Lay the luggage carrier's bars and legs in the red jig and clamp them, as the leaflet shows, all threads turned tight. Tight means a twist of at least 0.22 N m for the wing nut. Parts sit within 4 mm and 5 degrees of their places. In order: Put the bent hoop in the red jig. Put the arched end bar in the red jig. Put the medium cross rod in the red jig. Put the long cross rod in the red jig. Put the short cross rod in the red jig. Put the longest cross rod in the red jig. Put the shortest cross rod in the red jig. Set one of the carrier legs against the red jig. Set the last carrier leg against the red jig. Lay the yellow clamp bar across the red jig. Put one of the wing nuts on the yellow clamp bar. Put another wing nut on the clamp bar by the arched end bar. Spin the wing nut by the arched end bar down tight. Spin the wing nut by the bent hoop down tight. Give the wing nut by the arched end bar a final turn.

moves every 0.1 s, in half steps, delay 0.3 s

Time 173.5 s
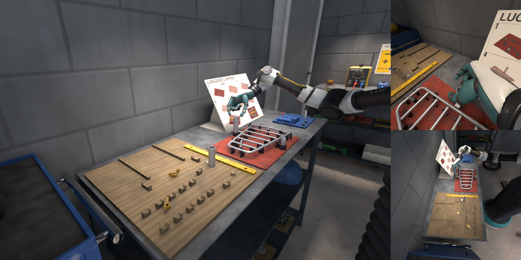C521 R544567474475575439406498535024t515519624i515574625m506544574r490540565l478539559e637550442

R445494398490478500500
R445498396490478500500
R445500396490478500500
R445504398488478501500
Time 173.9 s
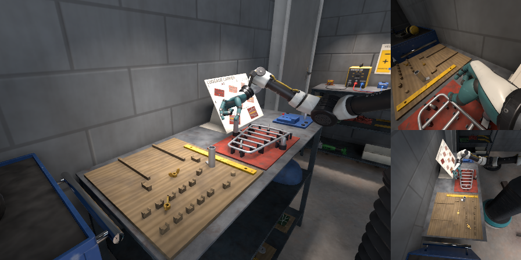C521 R534566457483570431403498522024t515519624i515574625m506544574r490540566l479539560e627555436

R445508398488478499500
R445510398490478498500
R447510398490478498500
R447510400490478500500
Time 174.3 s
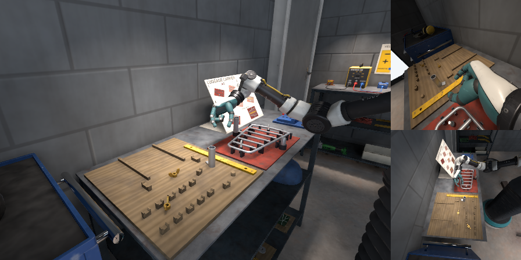C521 R523567437494565424400499508024t515519624i515574625m506544574r490540566l479539560e614559428

R460508422492482500500
R478502453496490500500
R495498484
hold
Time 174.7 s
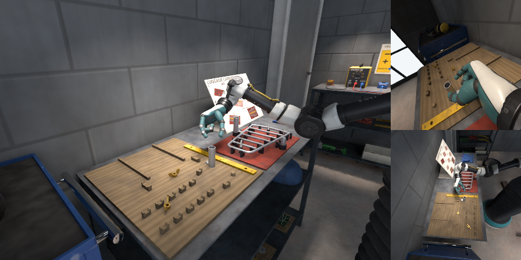C521 R512569415508558419400500490024t515519624i515574625m506544574r490540566l479539560e601559417

R502496498
hold
hold
R504516490
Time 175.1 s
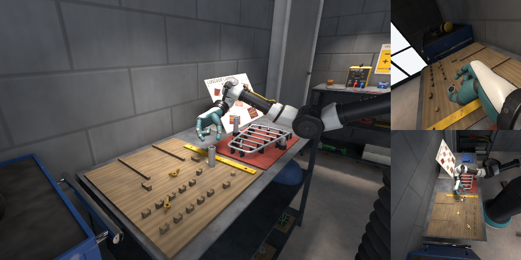C521 R510570411510557419401500488024t515519624i515574625m506544574r490540566l479539560e597557413

R505536484
R507550480
R505544482
R503534486
